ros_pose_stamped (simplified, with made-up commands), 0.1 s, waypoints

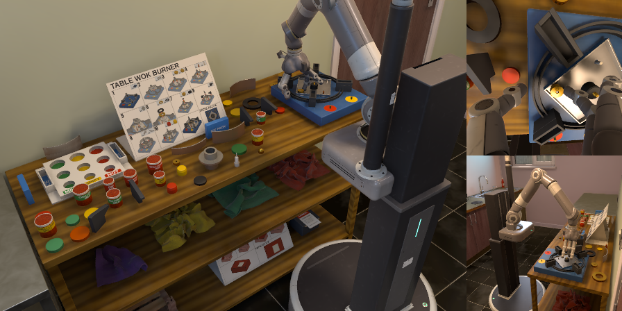R 574 -51 77, 0 -9 -100, 6 -99 9, 70, tips 0 -46 176, 30 114 166, 0 48 178, -30 116 164. Base. Camera -755 1002 1010, 70 -39 -60, -51 -86 -4
pose: {position: {x: 0.5738, y: -0.0506, z: 0.0770}, orientation: {x: 0.998, y: 0.032, z: 0.001, w: 0.045}}
gripper: {position: 0.0704}
thumb: {thumb_x: 0.0000, thumb_y: -0.0459, thumb_z: 0.1756}
index: {index_x: 0.0303, index_y: 0.1139, index_z: 0.1660}
middle: {middle_x: 0.0000, middle_y: 0.0478, middle_z: 0.1777}
ring: {ring_x: -0.0303, ring_y: 0.1165, ring_z: 0.1642}
base: {forward: 0.0000, left: 0.0000, turn_left: 0.000}

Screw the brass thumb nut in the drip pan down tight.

pose: {position: {x: 0.5730, y: -0.0512, z: 0.0708}, orientation: {x: 0.994, y: 0.048, z: 0.008, w: 0.102}}
gripper: {position: 0.0794}
thumb: {thumb_x: 0.0000, thumb_y: -0.0523, thumb_z: 0.1761}
index: {index_x: 0.0303, index_y: 0.1252, index_z: 0.1571}
middle: {middle_x: 0.0000, middle_y: 0.0507, middle_z: 0.1782}
ring: {ring_x: -0.0303, ring_y: 0.1245, ring_z: 0.1572}
base: {forward: 0.0011, left: 0.0000, turn_left: 0.000}
